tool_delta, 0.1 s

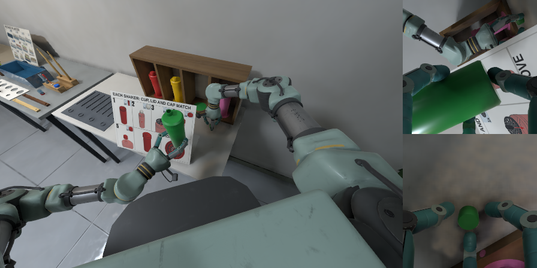R 65 620 549, 0 100 0, 8 0 100, 44, tips 0 -30 147, 26 15 146, -26 15 147. L -88 443 312, 60 1 80, 2 100 -2, 56, tips 0 32 145, 32 -18 146, -34 -21 146. Base. Head -15 52. Camera 1437, 0 79 61, 100 0 0

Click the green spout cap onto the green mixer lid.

R500500500500500500498t500502500i499499500m502499500 L500500500500500500485t499488496i466506487m536515483 B500500500
